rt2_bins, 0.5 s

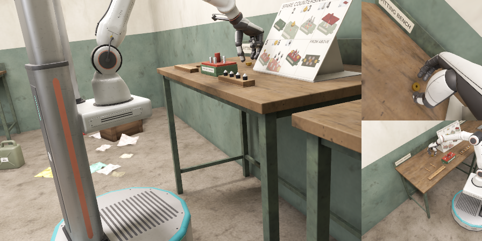R 737 -126 904, 2 0 -100, 100 -6 2, 49, tips 22 31 176, 33 101 177, 9 102 178, -14 57 94, -30 56 85. Base. Camera -375 -1227 1058, 50 82 -28, 83 -55 -11

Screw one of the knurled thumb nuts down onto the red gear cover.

0 128 128 115 128 128 128 164 128 128 128 128 128 128 128 128 128 128 128 128 128 128 128 128 128 128
